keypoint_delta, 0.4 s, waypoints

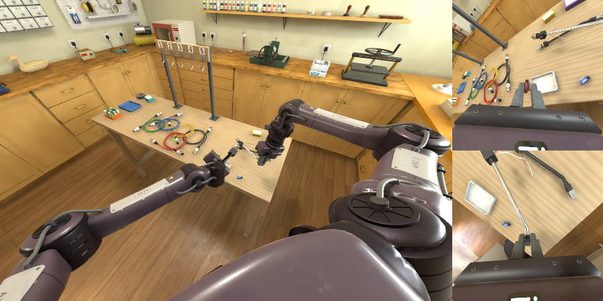R 167 560 449, -21 98 -2, 95 21 21, 11. L -37 533 450, 0 58 81, 64 63 -45, 14. Camera 669, 0 73 69, 100 0 0

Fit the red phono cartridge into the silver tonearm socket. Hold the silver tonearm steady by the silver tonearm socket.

R471476505484493496462492480 L507475473468473520501481508
